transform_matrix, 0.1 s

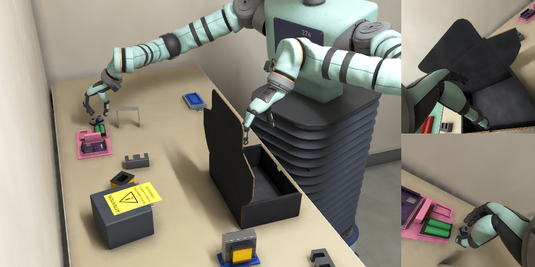R 630 -357 860, 0 0 -100, 63 -78 0, 32, tips 12 17 105, 18 61 105, 4 62 105. L 480 183 975, 0 0 -100, -100 0 0, 81, tips 13 10 103, 18 -89 104, 3 -89 105. Base. Camera 1193 813 1542, -55 -65 -52, -76 65 -1
right matrix: 0.777 0.630 0.001 0.630 0.630 -0.777 0.003 -0.357 0.003 -0.001 -1.000 0.860; gripper: 0.032; thumb: 0.012 0.017 0.105; index: 0.018 0.061 0.105; middle: 0.004 0.062 0.105
left matrix: -0.001 -1.000 -0.003 0.480 -1.000 0.001 0.003 0.183 -0.003 0.003 -1.000 0.975; gripper: 0.081; thumb: 0.013 0.010 0.103; index: 0.018 -0.089 0.104; middle: 0.003 -0.089 0.105
base: 0.000 0.000 0.000

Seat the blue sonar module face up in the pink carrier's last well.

right matrix: 0.870 0.492 -0.004 0.623 0.492 -0.870 -0.001 -0.371 -0.004 -0.001 -1.000 0.862; gripper: 0.031; middle: 0.004 0.062 0.106
left matrix: -0.001 -1.000 -0.002 0.480 -1.000 0.001 0.002 0.183 -0.002 0.002 -1.000 0.975
